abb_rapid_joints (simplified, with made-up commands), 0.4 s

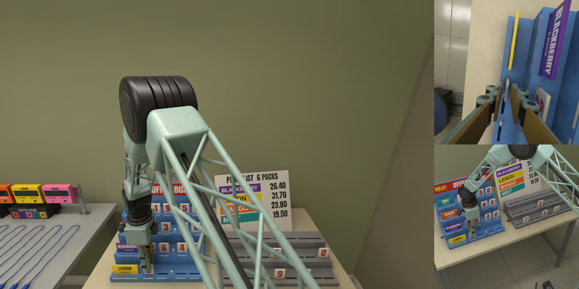R joints -37 51 95 0 34 -53, 693 506 90, 0 0 -100, 100 0 0, 18. Torso joints 167. Base. Camera 73 210 857, 94 0 -34, 0 -100 0
MoveAbsJ [-37.4,50.7,95.1,-0.1,34.1,-52.8], v10, fine, tool0;
g_MoveTo 18.0;
Set_torso [166.8];
Set_base [0.0,0.0,0.0];

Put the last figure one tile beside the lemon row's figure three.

MoveAbsJ [-35.4,45.6,97.9,0.0,36.4,-54.8], v200, fine, tool0;
Set_base [-0.1,0.0,0.0];
